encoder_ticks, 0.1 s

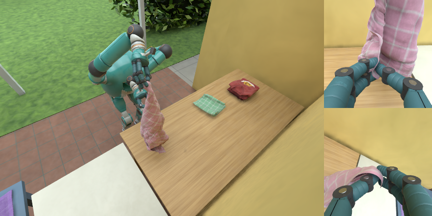R joints 160 45 -72 52 -124 102 -88, 661 -188 1345, 77 -37 -51, 7 -75 65, 0, tips 0 -6 146, 12 5 148, -12 7 148. L joints 156 29 -101 110 -136 87 25, 562 -112 1043, 96 -11 -24, -12 -99 -5, 0, tips 0 4 146, 12 -5 148, -12 -2 147. Torso joints 336. Base. Camera 1075 -445 1763, -49 42 -76, 63 77 2
3873,2562,1224,2642,641,3206,1047,0,0,-6,146,12,5,148,-12,7,148,3820,2381,895,3303,505,3034,2334,0,0,4,146,12,-5,148,-12,-2,147,336,0,0,2048

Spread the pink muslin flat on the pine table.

3847,2609,1248,2708,667,3183,1036,0,0,17,134,12,-13,139,-12,-12,139,3799,2492,918,3377,486,2973,2258,0,0,-16,134,12,14,139,-12,13,139,337,0,0,2048
